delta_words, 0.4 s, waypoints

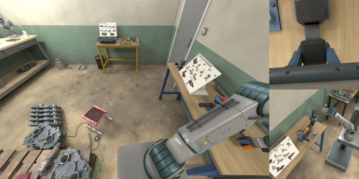R 690 631 180, 1 95 31, 100 -1 -1, 46. Base. Camera 703, 0 70 72, 100 0 0

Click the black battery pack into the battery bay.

R away 3 tipaway 0 close 10 B500500500
